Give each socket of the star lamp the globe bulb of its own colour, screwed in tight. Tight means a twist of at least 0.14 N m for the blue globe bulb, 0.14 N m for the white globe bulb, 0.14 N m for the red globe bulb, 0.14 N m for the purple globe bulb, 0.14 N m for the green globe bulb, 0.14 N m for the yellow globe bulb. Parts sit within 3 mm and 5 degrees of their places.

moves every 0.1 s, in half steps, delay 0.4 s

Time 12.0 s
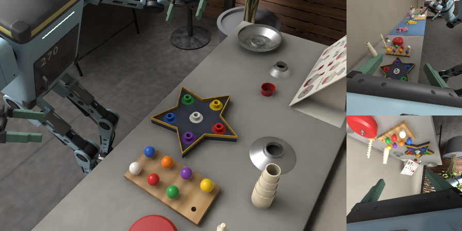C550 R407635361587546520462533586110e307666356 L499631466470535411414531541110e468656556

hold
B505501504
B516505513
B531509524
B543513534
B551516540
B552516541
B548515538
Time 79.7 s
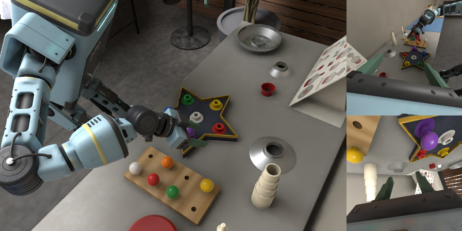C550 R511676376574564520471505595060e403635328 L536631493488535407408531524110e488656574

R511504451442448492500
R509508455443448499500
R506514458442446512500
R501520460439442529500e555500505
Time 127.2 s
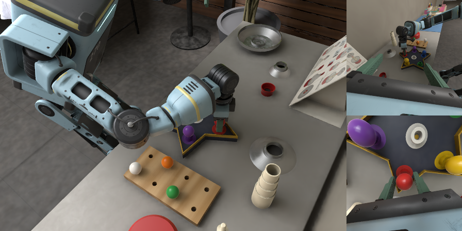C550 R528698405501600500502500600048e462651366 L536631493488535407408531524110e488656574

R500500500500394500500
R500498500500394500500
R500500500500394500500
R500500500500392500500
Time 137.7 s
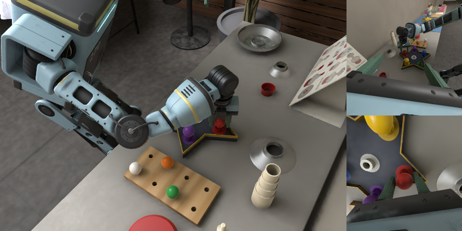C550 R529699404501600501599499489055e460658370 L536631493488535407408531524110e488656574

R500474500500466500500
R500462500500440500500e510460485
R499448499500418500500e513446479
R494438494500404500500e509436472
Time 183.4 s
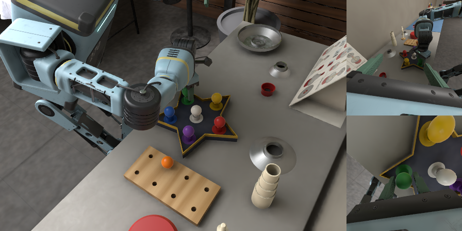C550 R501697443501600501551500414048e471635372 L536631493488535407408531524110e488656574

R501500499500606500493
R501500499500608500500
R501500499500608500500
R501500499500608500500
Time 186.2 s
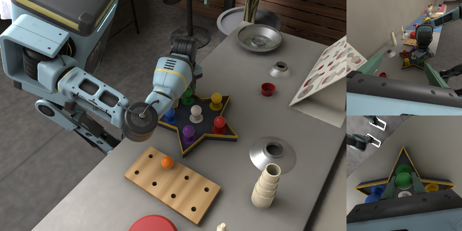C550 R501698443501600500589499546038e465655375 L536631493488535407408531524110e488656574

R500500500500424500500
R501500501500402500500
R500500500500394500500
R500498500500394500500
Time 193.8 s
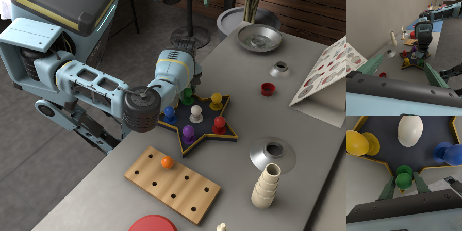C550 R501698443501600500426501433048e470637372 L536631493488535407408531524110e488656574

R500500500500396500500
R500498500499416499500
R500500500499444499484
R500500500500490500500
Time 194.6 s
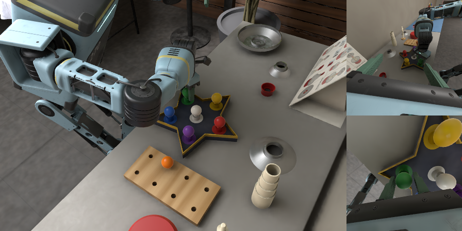C550 R501698443501600500558499418040e471632372 L536631493488535407408531524110e488656574

R501500499500606500500
R501500499501606499504
R501500499501608499500
R501500499500608500500e497510500
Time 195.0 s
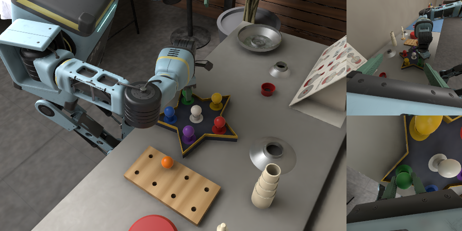C550 R501698443501600500513500401038e471634373 L536631493488535407408531524110e488656574

R501500496501608499500
R501500496501608499500
R501500496500606500500
R500500497500606500500
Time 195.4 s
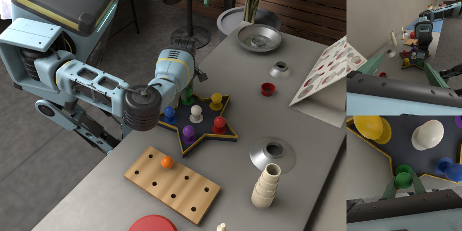C550 R501698444501600500437500423038e470637373 L536631493488535407408531524110e488656574

R499500496500608500500
R499500496500608500500e496512499
R499500496500608500500
R499500496500608500500
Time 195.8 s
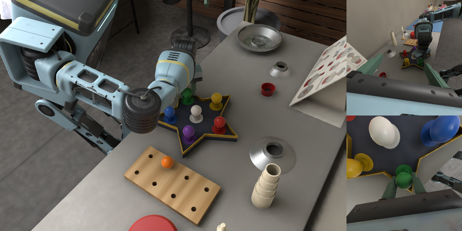C550 R501698444500600500400500493038e470640373 L536631493488535407408531523110e488656574

R497500497500606500500
R497500497499606501500
R497500497499608501500
R496500499500608500500
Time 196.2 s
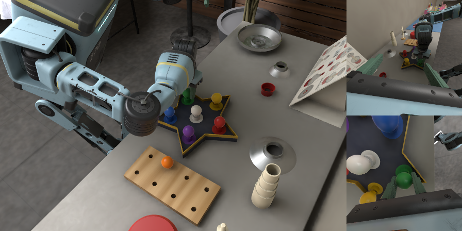C550 R501699444501600501427500568038e469644373 L536631493488535407408531524110e488656574

R496500499500606500500
R496500499500606500500e494518503
R497500500501604501500
R497500500501586501500
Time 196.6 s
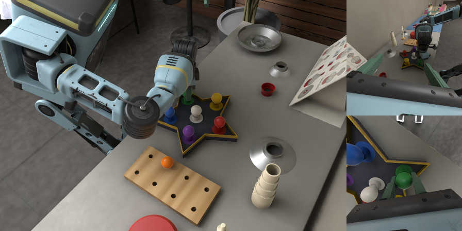C550 R501699443501600500500499600038e467648373 L536631493488535407408531524110e488656574

R499500499500564500500
R499500499499536501500
hold
hold
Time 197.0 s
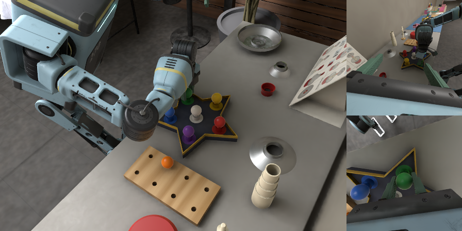C550 R501699443501600501571499571039e466653374 L536631493488535407408531524110e488656574

R500500497500504500522
hold
hold
R499502501
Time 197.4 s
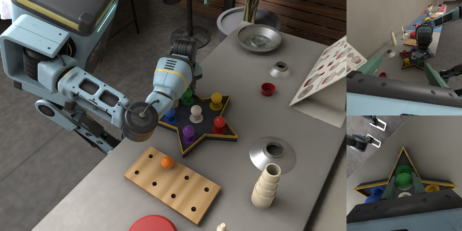C550 R501699443501600500588499547038e466655375 L536631493488535407408531524110e488656574

R499500501
R499494501
R500486500
R500474500
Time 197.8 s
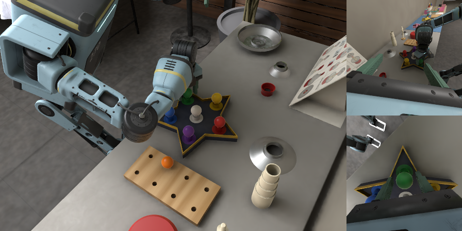C550 R501699443501600500589499546060e465655375 L536631493488535407408531524110e488656574

R501462501500498500500e511464494
R501446501503494497500e514448486
R500436500509486494500e507454479
R492430497520466489500
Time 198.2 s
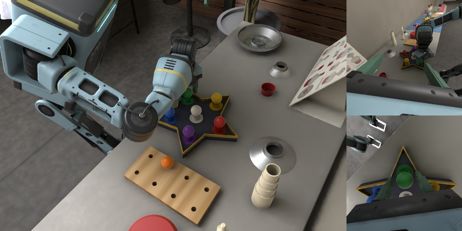C550 R501697443501600501589499546060e466654375 L536631493488535407408531524110e488656574

R483428491530448482500
R471438481536436474500
R464446477537430464500e419518411
R461456477536430457500e405526417
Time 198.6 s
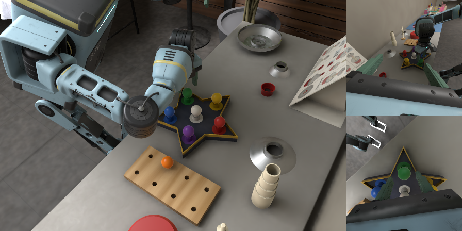C550 R501686443503600504586496551060e468646372 L536631493488535407408531524110e488656574

R464464480533434451500
R472472483529440447500
R479478487526446447500
R485484493520460458500
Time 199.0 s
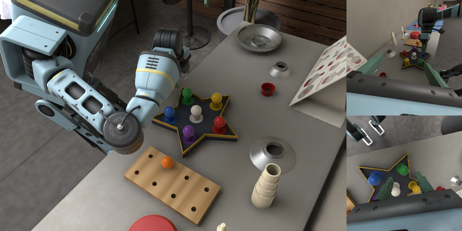C550 R495672440515593532551465579060e456645356 L536631493488535407408531524110e488656574

R492490497512476472500
R499496499506490486500
R500500500501498496500
hold
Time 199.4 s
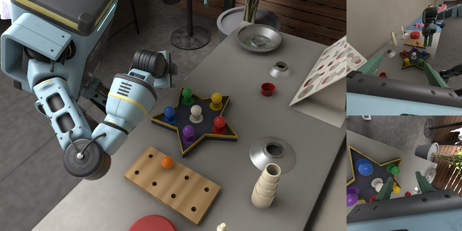C550 R488665436526574562493438578060e434649341 L536631493488535407408531524110e488656574

hold
R500500500
hold
hold
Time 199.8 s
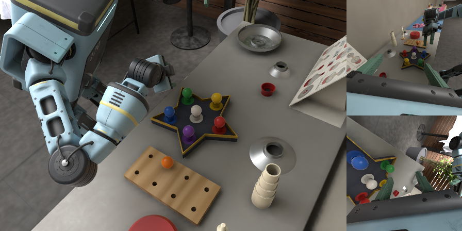C550 R487664435529567569476436573060e428650338 L536631493488535407408531524110e488656574

hold
hold
hold
hold
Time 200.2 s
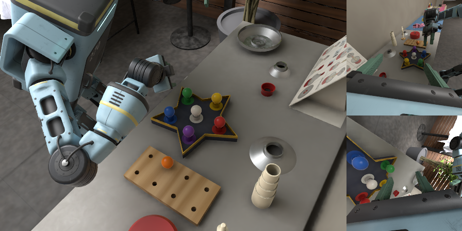C550 R487664435529567568476436573060e428650338 L536631493488535407408531524110e488656574

hold
hold
hold
hold
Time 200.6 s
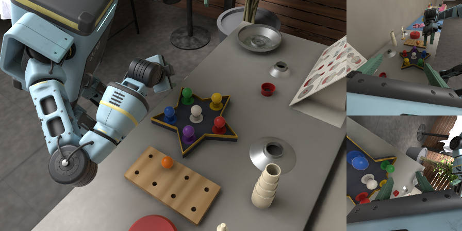C550 R487664435529567568477436573060e428650338 L536631493488535407408531524110e488656574

done
